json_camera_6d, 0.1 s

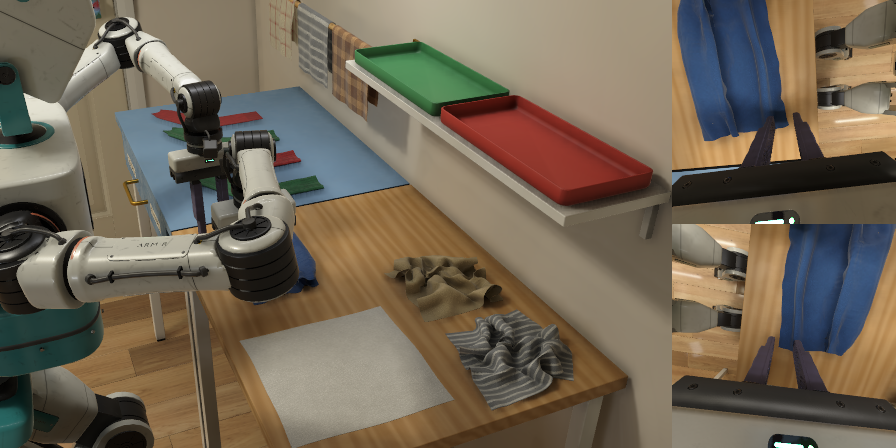R -138 101 1300, -4 82 57, 91 -21 36, 32. L -234 13 1452, 3 90 43, -90 21 -38, 32. Base. Camera 1554, 0 -87 -50
{"right": {"position": [-0.138, 0.101, 1.300], "rotation": [-0.419, -0.530, 0.738, 0.907, -0.209, 0.365], "gripper": 0.032}, "left": {"position": [-0.234, 0.013, 1.452], "rotation": [0.436, 0.371, -0.820, -0.900, 0.210, -0.383], "gripper": 0.032}, "base": [0.000, 0.000, 0.000]}

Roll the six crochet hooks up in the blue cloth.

{"right": {"position": [-0.138, 0.104, 1.302], "rotation": [-0.419, -0.530, 0.737, 0.907, -0.210, 0.364], "gripper": 0.033}, "left": {"position": [-0.234, 0.016, 1.455], "rotation": [0.436, 0.371, -0.820, -0.899, 0.211, -0.383], "gripper": 0.032}, "base": [0.000, 0.000, 0.000]}
